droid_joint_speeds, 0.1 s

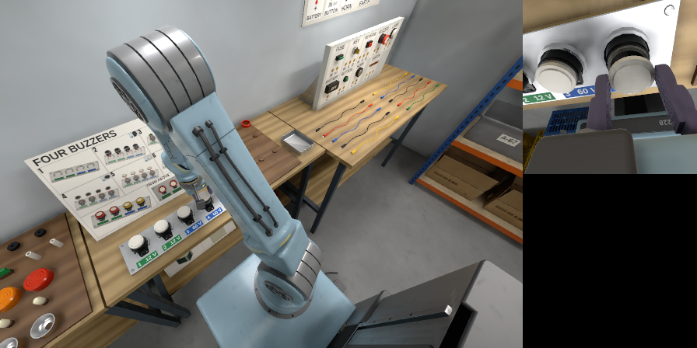R joints -19 27 -15 130 10 29 -18, 436 50 869, -1 1 -100, 1 -100 -1, 41. Torso joints 483. Base. Camera -1 135 1466, 49 -41 -77, -65 -76 0

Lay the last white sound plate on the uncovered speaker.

[-0.01, 0.01, 0.00, -0.01, 0.00, 0.01, 0.00, 0.52, 0.000, 0.000, 0.000, 0.00]
